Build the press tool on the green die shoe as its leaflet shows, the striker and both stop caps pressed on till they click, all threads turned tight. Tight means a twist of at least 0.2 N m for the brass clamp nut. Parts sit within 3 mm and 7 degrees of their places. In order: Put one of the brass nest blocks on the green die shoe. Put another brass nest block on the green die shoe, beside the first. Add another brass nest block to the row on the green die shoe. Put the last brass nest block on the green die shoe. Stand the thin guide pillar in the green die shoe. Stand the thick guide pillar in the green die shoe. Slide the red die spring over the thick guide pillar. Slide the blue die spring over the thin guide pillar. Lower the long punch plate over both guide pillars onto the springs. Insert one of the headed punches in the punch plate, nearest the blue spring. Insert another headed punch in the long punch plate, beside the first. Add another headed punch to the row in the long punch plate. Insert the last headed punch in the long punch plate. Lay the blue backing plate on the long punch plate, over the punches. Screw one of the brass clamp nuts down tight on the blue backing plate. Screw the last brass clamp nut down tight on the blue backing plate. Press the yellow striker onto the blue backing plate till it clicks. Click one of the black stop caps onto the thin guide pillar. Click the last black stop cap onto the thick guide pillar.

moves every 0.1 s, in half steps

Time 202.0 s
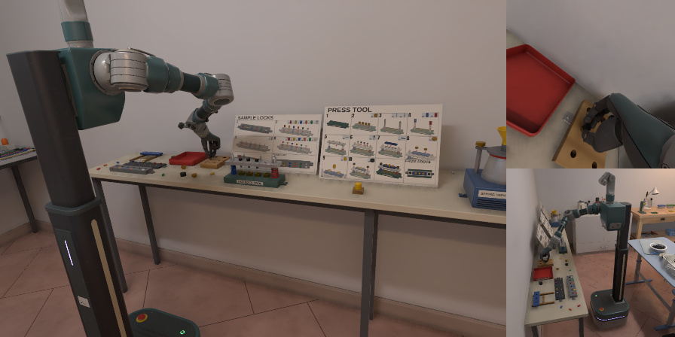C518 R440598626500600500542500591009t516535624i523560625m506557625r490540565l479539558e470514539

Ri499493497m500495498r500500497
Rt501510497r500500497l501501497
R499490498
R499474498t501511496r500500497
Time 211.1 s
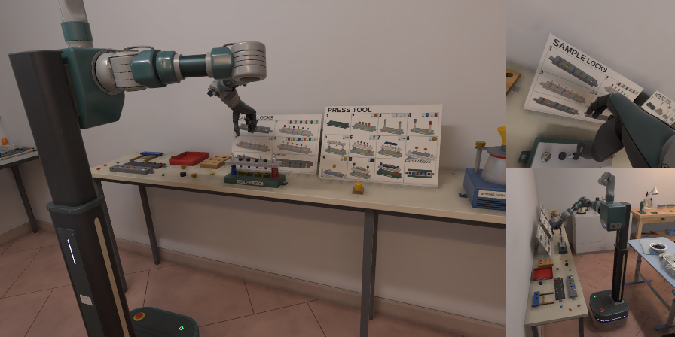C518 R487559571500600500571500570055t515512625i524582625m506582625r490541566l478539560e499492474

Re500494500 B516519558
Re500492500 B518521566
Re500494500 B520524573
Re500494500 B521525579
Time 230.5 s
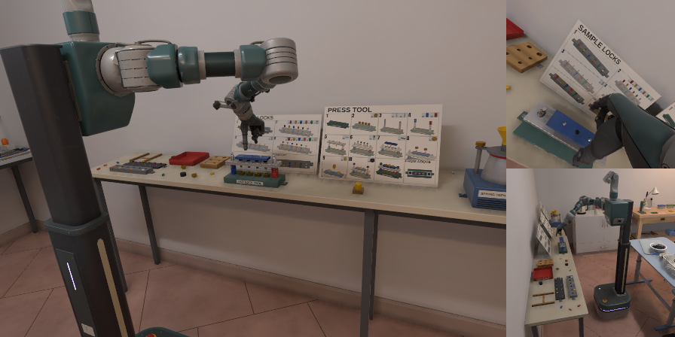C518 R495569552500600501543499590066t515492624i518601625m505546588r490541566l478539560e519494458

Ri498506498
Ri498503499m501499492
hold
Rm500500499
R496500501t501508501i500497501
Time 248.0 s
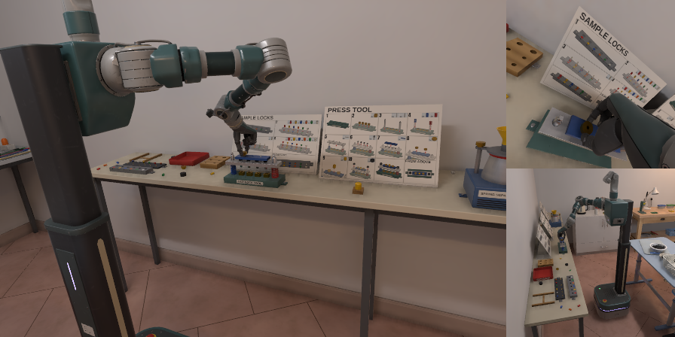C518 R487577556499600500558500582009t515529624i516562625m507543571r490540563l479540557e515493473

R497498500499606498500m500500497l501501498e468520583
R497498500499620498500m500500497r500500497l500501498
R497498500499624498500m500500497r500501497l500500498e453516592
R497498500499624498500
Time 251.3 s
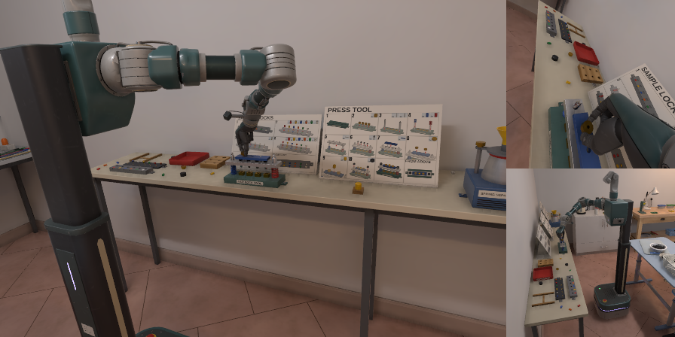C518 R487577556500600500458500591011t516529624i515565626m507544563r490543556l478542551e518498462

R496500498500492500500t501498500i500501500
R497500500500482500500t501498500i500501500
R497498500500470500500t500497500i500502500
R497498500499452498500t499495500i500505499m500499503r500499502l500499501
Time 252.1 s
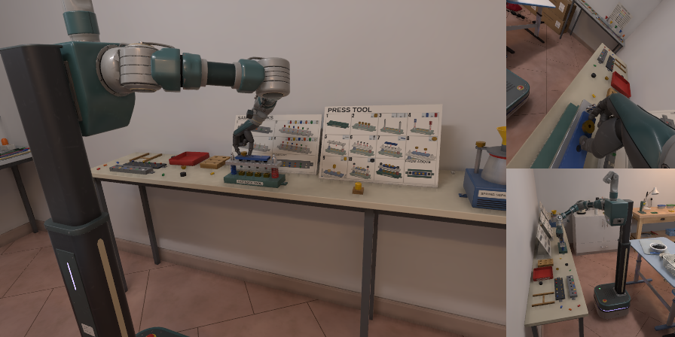C518 R487578556500600500406500535020t515523624i515572626m506543572r490541561l478540556e515504472

R494498499500380500500m500500502
R496498498500378500500r500500502l500500502
R497496500499378498500m500500502r500500502
R499498498499378498500m500501502l501500501
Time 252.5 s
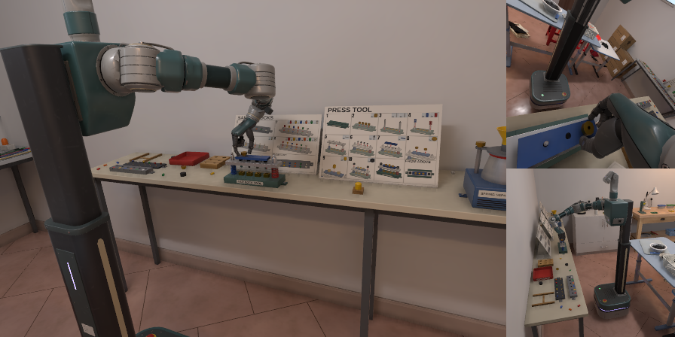C518 R486578556499600501411499454020t515523624i515571626m506543573r490541564l478539559e506507491

R500498497498378497500m500501501r500500502
R500498497498378497500
R502496499500380497500
R500498500500380497500r500499501e471470538
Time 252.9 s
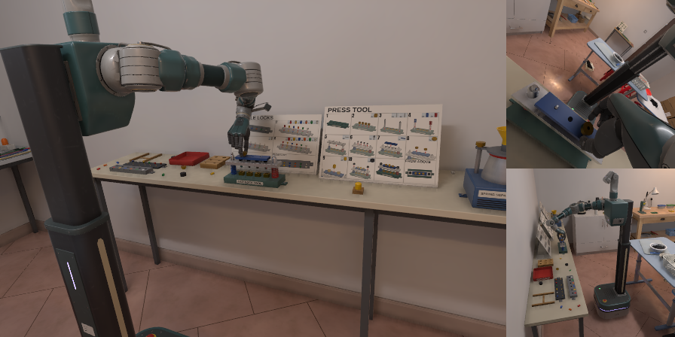C518 R486578556498600501475500403020t515523624i515571626m506544574r490541565l479539560e497505504

R502496499500378497500
R500498500499378496500
R500498500500378497500
R500498500502378499500
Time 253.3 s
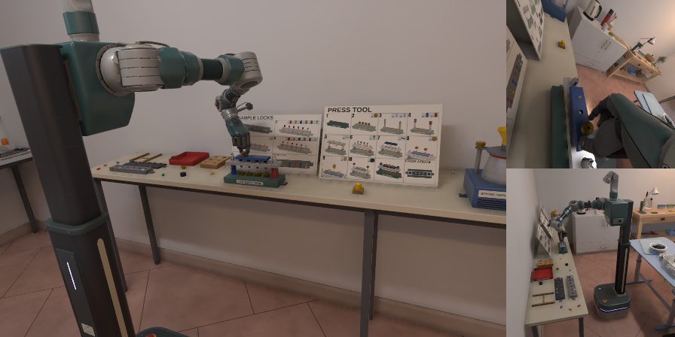C518 R487578556499600500547500412020t515523624i515571626m506544574r490540566l479539560e496498507

R500498500500380500500
R497498500499380498500e525458473
R496498501499380498500
R497498500500380500500
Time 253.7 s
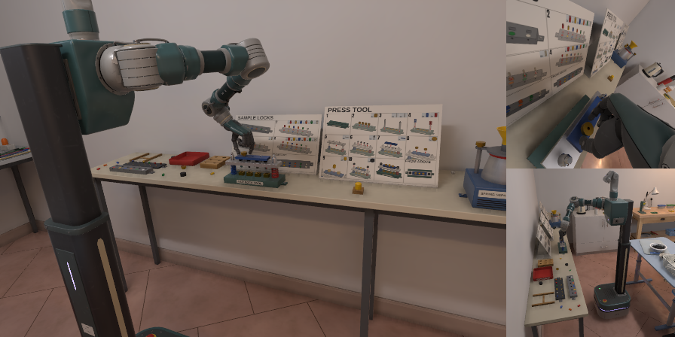C518 R487578556500600500599500487020t515523624i515571626m506544574r490540566l479539560e501490501

R497500500500380500500
R497498500500380500500e550488418
R497498500500380500500e552500404
R499500498501382502500e552512388
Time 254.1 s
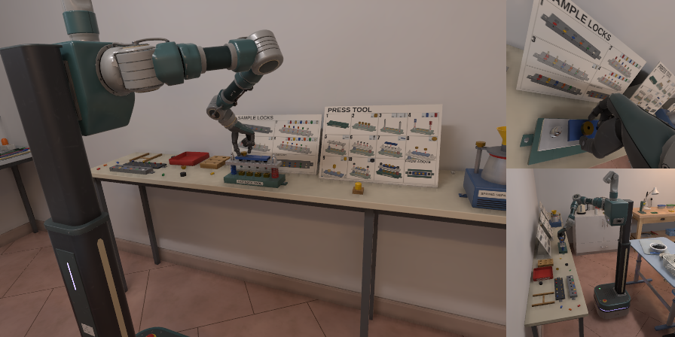C518 R487578556500600499582501557020t515523624i515571626m506544574r490540566l479539560e510487486

R499498498501380502500
R499500498501384502500
R498496501503418500500
R498496501503462500500
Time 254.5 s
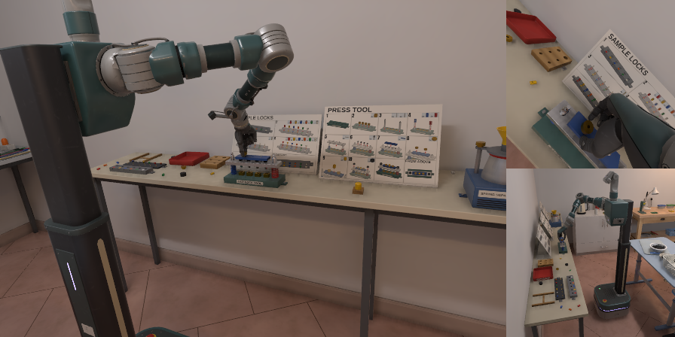C518 R487578556500600500521500598020t515523624i515571626m506544574r490540566l479539560e516485471

R498498501501492502500
hold
hold
hold
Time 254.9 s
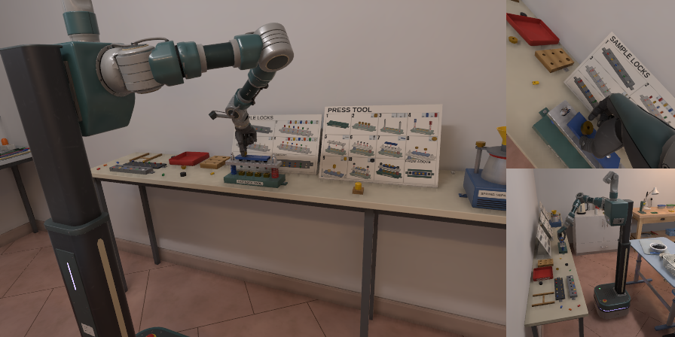C518 R487578556500600500517500598020t515523624i515571626m506544574r490540566l479539560e516485470

R499500498500524500500t500502500i500498500e504526495
R499498498500544500500t500505500i500494500e505552494
R498498497500538500500
Rt500504500i500494500
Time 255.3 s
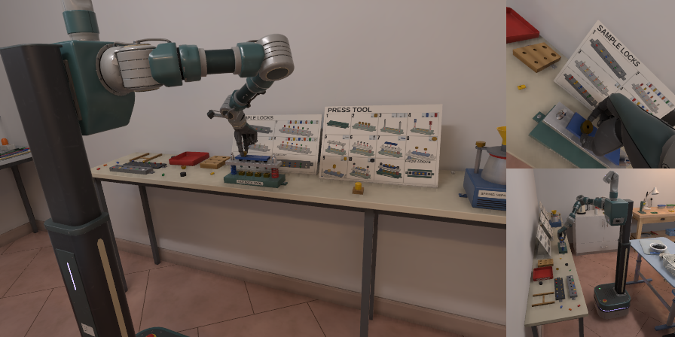C518 R487578556499600500537500593014t515526624i515567626m506544574r490540566l479539560e517491469

R497500500502506499500t500504500i501494500
R496500501500506500500t500504500i501494500
R496500498500514500500t500502499i500496499
R496498498500526500500t501508498i501491497m500500499r500501499l500500499
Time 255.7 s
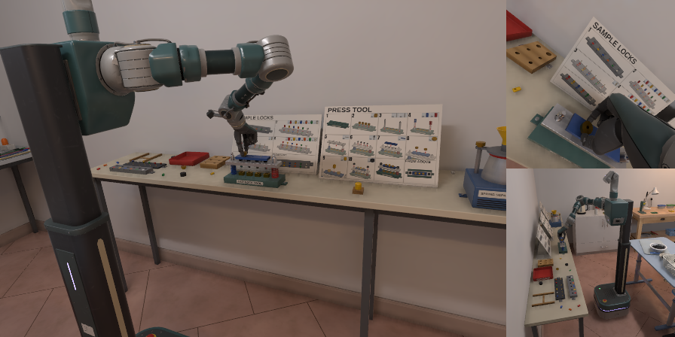C518 R487577556499600500543500590011t515528625i515564626m506544574r490540566l479539560e516492470

R496500498500546500500t502514496i502486495m500500497r500500497l500500497
R497498500499566498500t502516495i502484494
R497498500499590498500i502484495m500500497r500500497
R497498500500610500500m500500497r500500497l501501498e464520587
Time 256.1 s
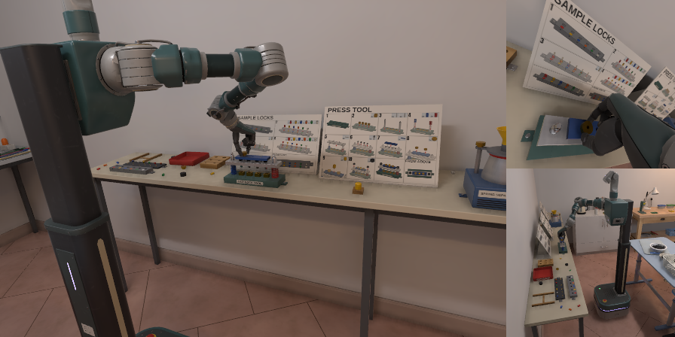C518 R487578556499600500583501556009t515529624i515563625m506544571r491540562l479539557e513495479

R497498500502620499500m500500497l501501498
R497498500499622498500m500500497r500500497l501501498e450522589
R499498498499622498500t503516496m500500497r500500497l500500498
R499498498499622498500e453516567
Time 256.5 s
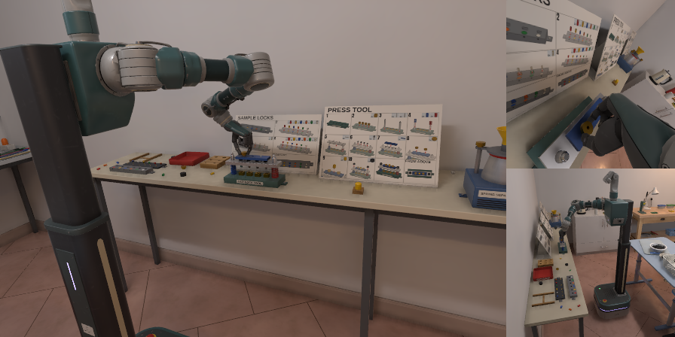C518 R487578556499600501597501476010t514529624i515562625m507544567r491540559l479540554e505500495

R498500497499624498500m500500497r499501498l500500498e452490565
R499498498500624500500e454476561
R500498500500624500500m500500497r499501498l500501498e463490544
R499498498500622500500e472504532
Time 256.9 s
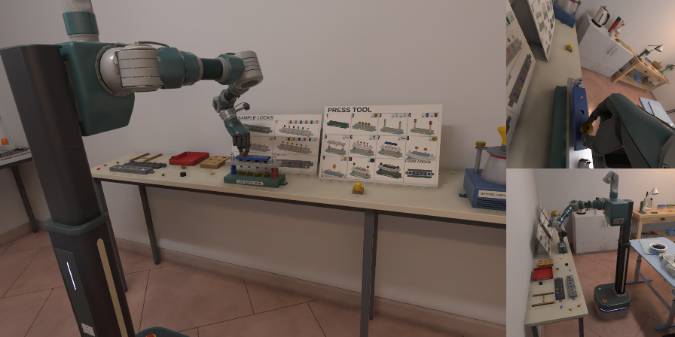C518 R487578556500600500546500411010t514528624i515562625m507544564r490541557l478541552e496498506

R499498498500622500500e484512515
R499498498500622500500t504516495m500501499r500502499l500501499
R500500497500624500500
R500500497500624500500
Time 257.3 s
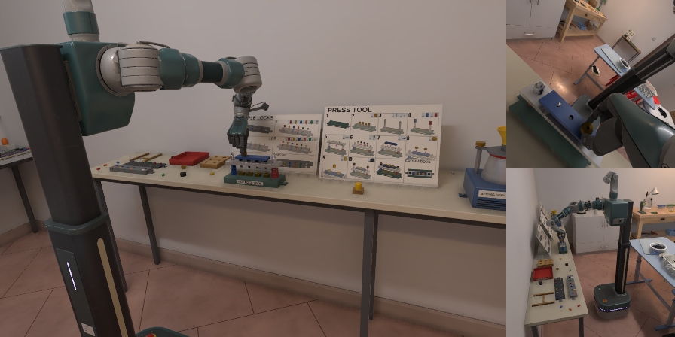C518 R486578556500600500465500406010t514528624i515562625m507545563r490543556l478542551e495502506

R500500497502624499500e537514453
R500500497503624500500
R500500497503624500500
R503500498503624500500
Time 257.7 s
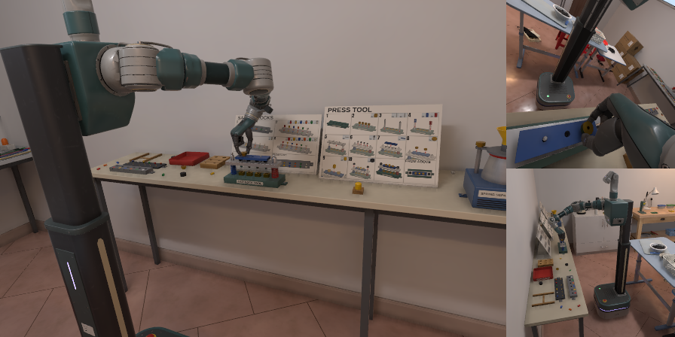C518 R486578556500600500411500455010t514529624i515562625m507545562r490543556l478542551e505503494

R503500498502624499500
R502500499502622499500t505516496
R500500497503620500500
R502500499503618500500
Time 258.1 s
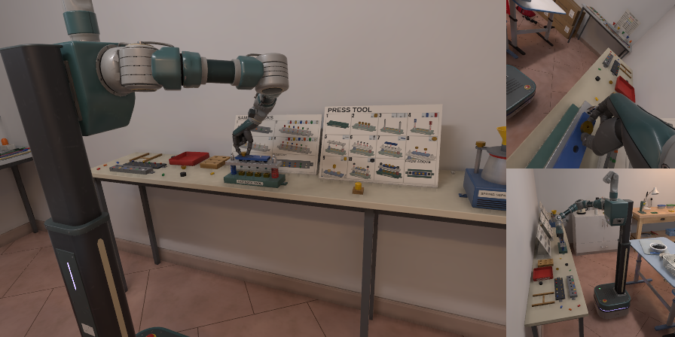C518 R486578556500600499411501545010t515529624i515563626m507545562r490543556l478542551e514502475

R500500497503600500500
R499500498503578500500
R499500498502566499500
R499500498502560499500
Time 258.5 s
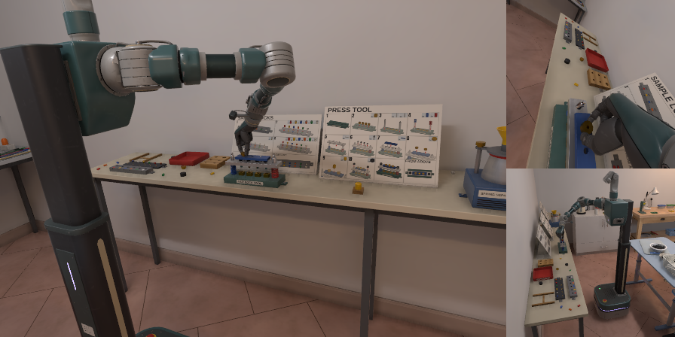C518 R487578556500600499443501582010t516529624i515563626m507545562r490543556l478542551e517496465

R499500498503540500500
R496500498
hold
R496500498
hold
Rt501509498i501491498
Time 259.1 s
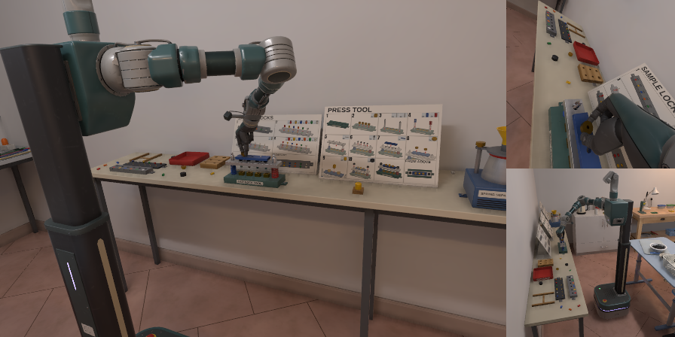C518 R487578556499600500458500591010t516529624i515563626m507545562r490543556l478542551e518493464

Rt500501500i500499500
R496500498500496500500t500499500i500501500
R496500498500492500500t501498500i500501500
R497500500500484500500t501498500i500501500
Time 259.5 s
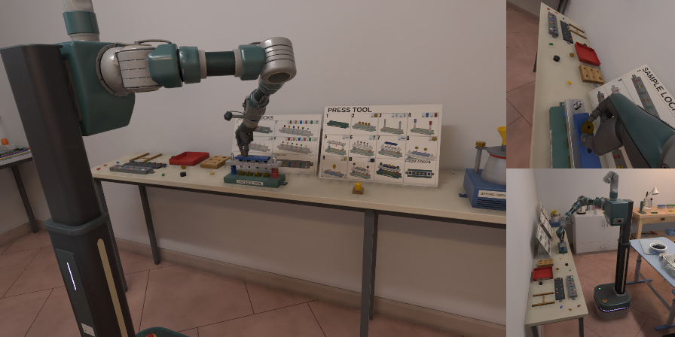C518 R487578556499600500455500589013t516528624i515565626m507545562r490543556l478542551e518494464

R497498500500470500500t500497500i500502500
R497498500499452498500t499495500i500507499m500500502r500498502l500499501
R497498500499432498500t499496500i500505499m500499507r500498506l501498505
R497500500500416500500m500499508r500500505l500498504
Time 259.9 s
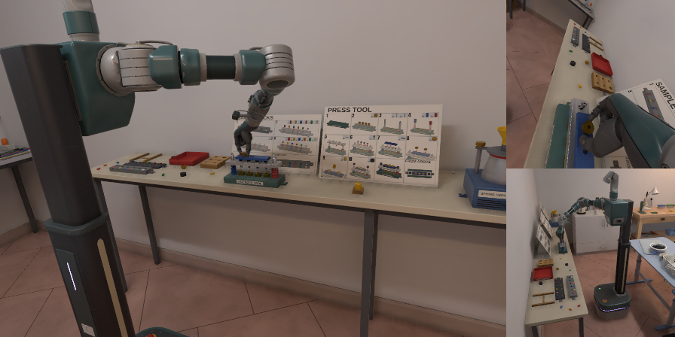C518 R487578556500600499430501572019t516523624i515571625m507545565r490541558l478541552e517498467

R496500498501400502500m500499508r500499503l501498504
R496498498500388500500m499500505r500500502l500499504
R496498498500380500500m499500503r500500502l501499504
R497498500500378500500r500500502l500500503
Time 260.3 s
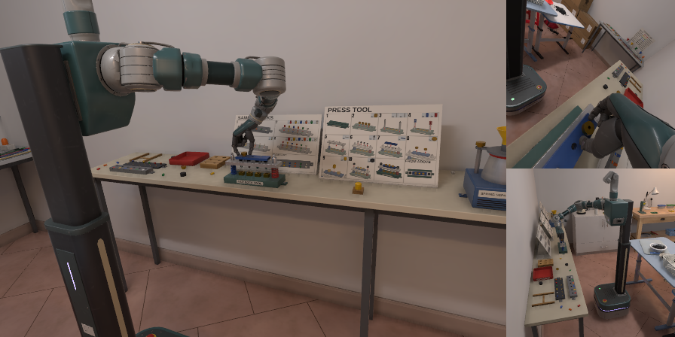C518 R487578556500600501400500505020t515523624i515572625m506544573r490541562l478539558e511504481

R499498498499378498500i500499500m500500501r500500502
R499498498499376498500r500500502
R500498497498376497500r500500502
R500498497498378497500
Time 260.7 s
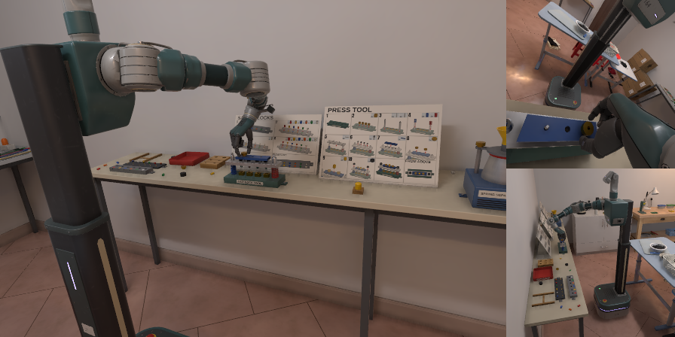C518 R486578556498600501430499428020t515523624i515571625m506543574r490541565l478539559e501505500

R502496499499378496500r500499501l501500500
R502498499500376497500
R500496500500376497500e483468524
R500498500500376497500
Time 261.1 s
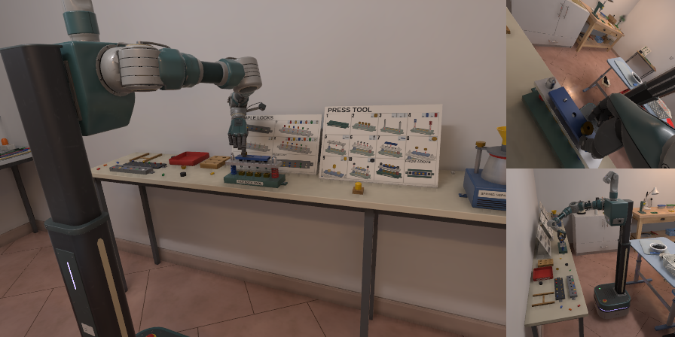C518 R486578556498600500507500400020t515523624i515571625m506543574r490540566l479539559e495501507

R501496502500376497500
R500498500500378497500
R500498500502378499500
R497500500500378500500
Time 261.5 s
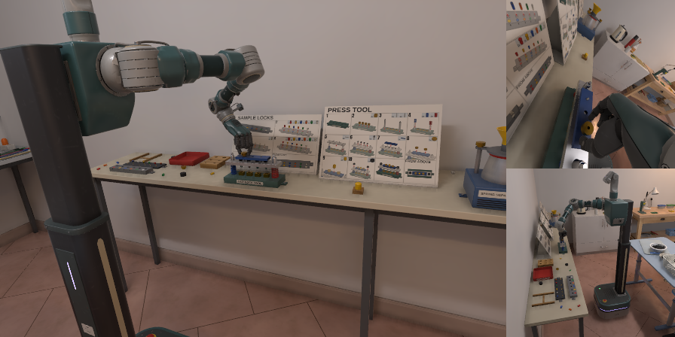C518 R487578556500600500580501441020t515523624i515571625m506543574r490540566l479539559e498493505

R497498500500380500500
R497498500500380500500
R497498500500378500500
R497500500500380500500e552492414
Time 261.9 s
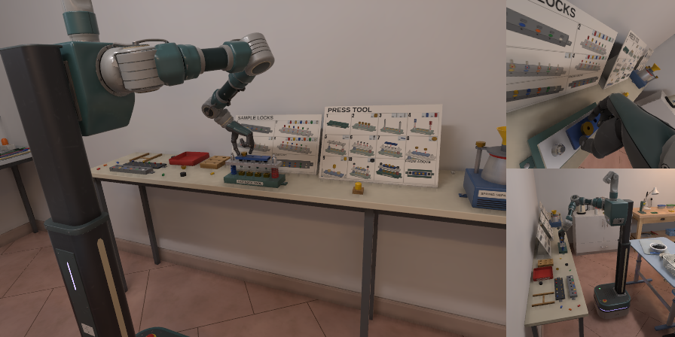C518 R487578556499600500599501510020t515523624i515571625m506543574r490540566l479539559e505486494

R497498500502412499500e540508428
R499498498502458499500
hold
hold
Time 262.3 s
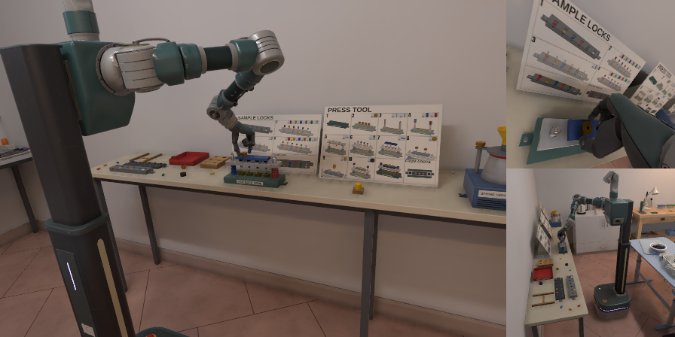C518 R487578556500600500582500558020t515523624i515571625m506543574r490540566l479539559e511487485

hold
R498500497500526500500t500504500i500497500
R498500497500544500500t500505500i500496500
R494500499500536500500i500496500
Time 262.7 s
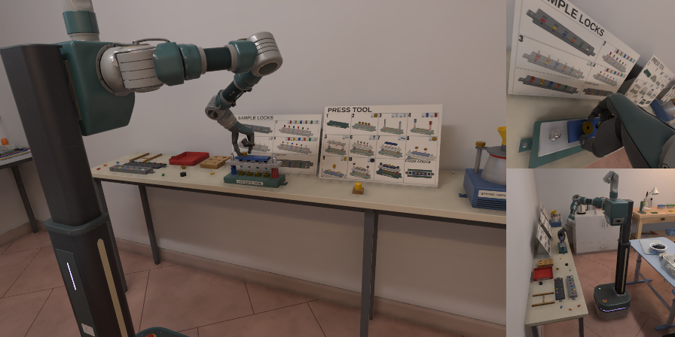C518 R487578556500600500589500545016t515525624i515569625m506543574r490540566l479539559e509488488

R497498500500516500500t500504500i500496500
R496498498500506500500t500504500i500496500
R499498498500506500500t500504500i500496500
R497498500500514500500t499499500i500495500
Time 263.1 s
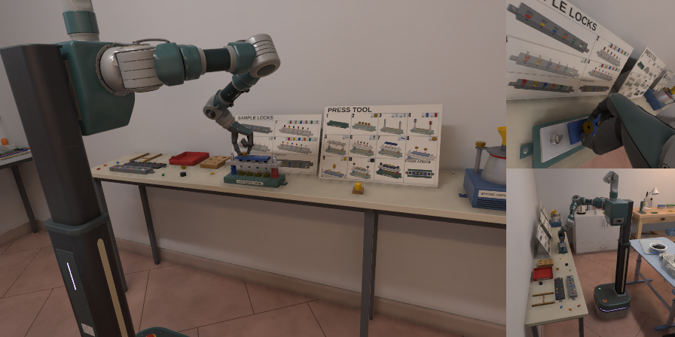C518 R487578556499600500593501537011t516529625i515566626m506543574r490540566l479539559e508489490

R497498500500526500500t500505499i501495499
R497500500500546500500t501512497i502490497m500500497r500500498l500500498
R498500497500566500500t502518495i502486495r500500497
R499500498499592498500m500500497r500500497l501500497
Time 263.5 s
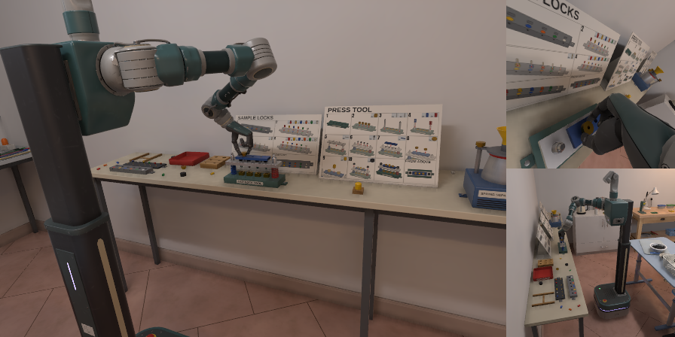C518 R487578556499600500600501508010t515529624i516564625m506544572r490540564l479539558e505491495

R499500498499610498500t502517495i501485495m500500497r500500497
R496498498499620498500m500500497r500500497l501501497
R496500495500622500500t503517495m500500497r500500497e462518545
R496500495500624500500
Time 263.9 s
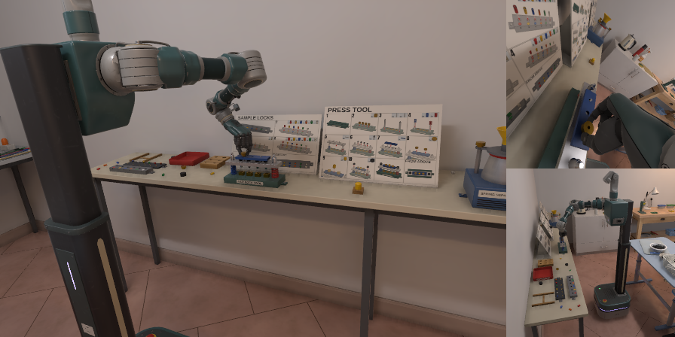C518 R487578556499600500575501434009t515530624i515563625m506544568r490540561l479540555e498498504

R498498497500624500500m500500497r500501497l500500498e474508528
R498500497500622500500
R497498500502622499500
R496500495500622500500m500500497r500501498l500501498
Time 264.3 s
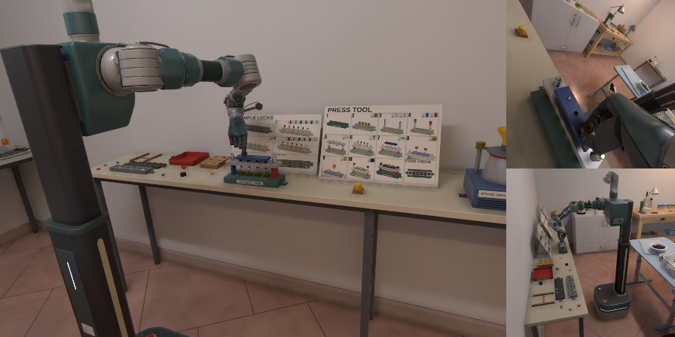C518 R487578556500600500499500400009t516530624i515563625m506544565r490541558l479540553e495501507

R498500497500622500500e520522474
R496500498500622500500
R496502498502624499500t501517495m500501499r499501499l500501499
R498502497502624499500
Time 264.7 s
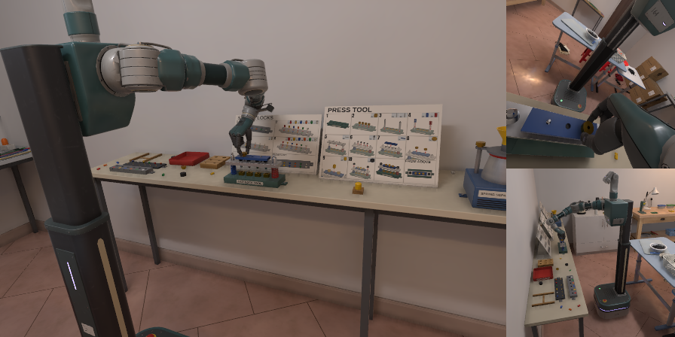C518 R487578556500600500423500436009t516529624i515563625m506544563r490541556l478541551e502504499

R496502498502622499500
R496502498502622499500
R496502498503622500500
R496502498503622500500
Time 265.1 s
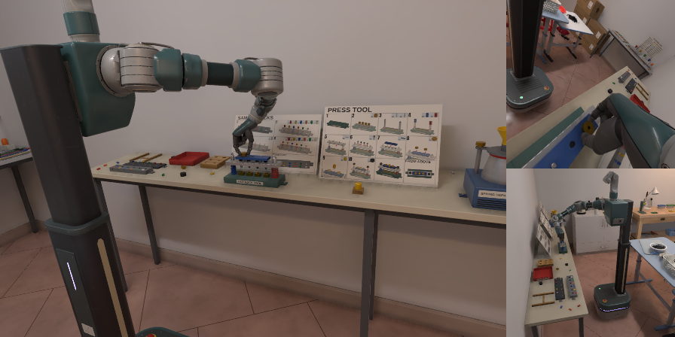C518 R487578556500600499400500505010t515530624i515563625m506545562r490542556l478542551e512504479

R496502498503616500500
R496500498503598498500
R496500498503578498500
R497502500503564498500
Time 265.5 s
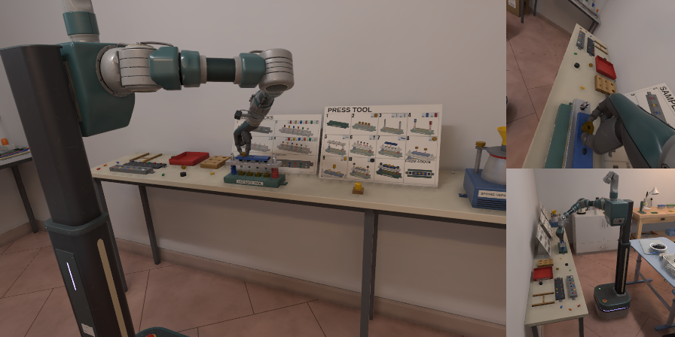C518 R487578556500600499430501572010t515530624i515564625m506545562r490542556l478542551e517499465

R497500500502558499500
R496500498502538499500e502474496
R496500498502516499500
hold
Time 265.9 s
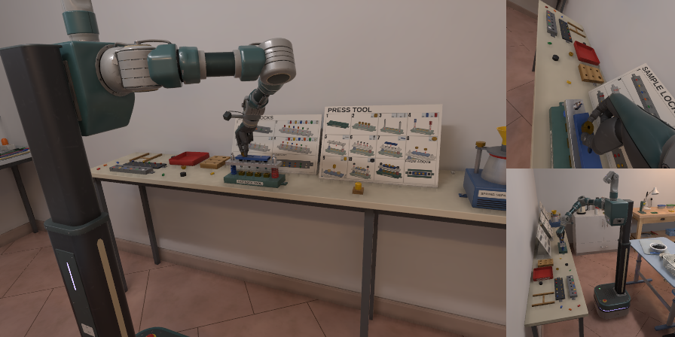C518 R487578556500600500458500591010t515530624i515564625m506545562r490542556l478542551e518494464

R496500498500500500500
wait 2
Rt501509498i501492498r500501500
R497500500500498500500t500501500i500499500r500501500
R497500500500494500500t500499500i500501500r500499500
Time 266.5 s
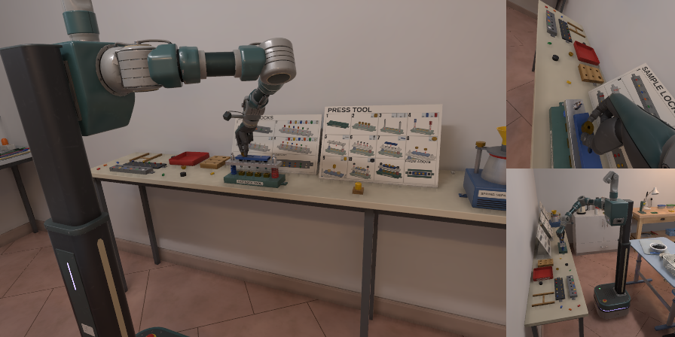C518 R487578556500600500458500591011t515529625i515564625m506545562r490543556l478542551e518494464

R496500498500488500500t500499500i500501500r500499500
R496500498500476500500t500498500i500502500
R497500500500460500500t500497500i500502500
R496500498500438500500t500495500i500505500m500499504r500500503l500500502
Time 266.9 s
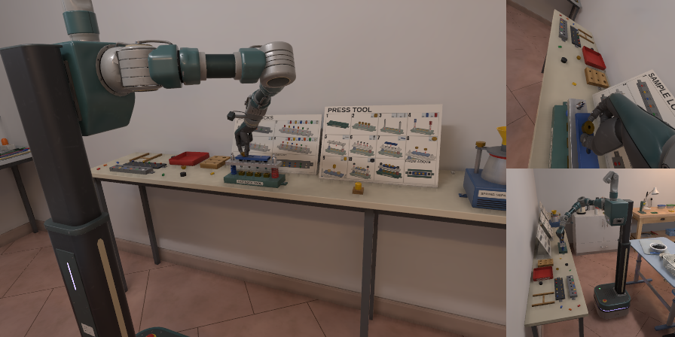C518 R487578556500600500444500583014t515527625i515567625m506545562r490542556l478542551e517497464

R496498498500420500500i500504500m500498507r500499503l500499503
R496498498500406500500m500498508r500499507l501498506
R496498501500394500500m500500506l500499503
R496500501500384500500m500501505r500500503l501498503
